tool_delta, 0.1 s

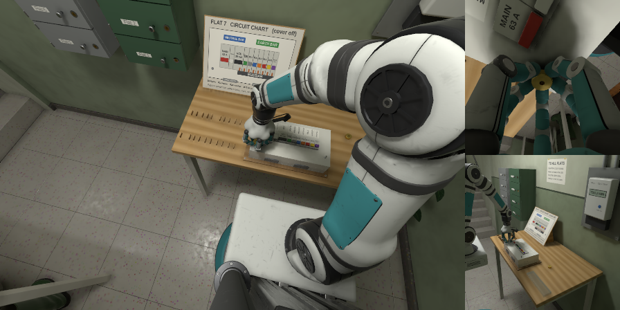R 95 669 390, 0 100 0, -61 0 -79, 19, tips 0 -18 146, 17 -5 146, 10 13 146, -10 13 145, -17 -4 146. Base. Camera 760, 0 90 44, 100 0 0

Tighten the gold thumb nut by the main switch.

R500500499500500552485t500518488i474508482m482478480r515480483l527505481 B500500500
